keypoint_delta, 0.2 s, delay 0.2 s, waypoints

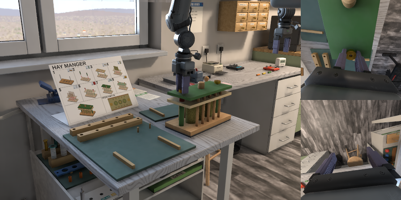R 728 211 1574, 0 100 0, -81 0 -58, 94. L 134 313 1133, 0 100 0, 49 0 -87, 29. Base. Camera 1253, 0 30 95, 100 0 0

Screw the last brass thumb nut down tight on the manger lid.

R500500500 L500499501505501490494501509 B500500500
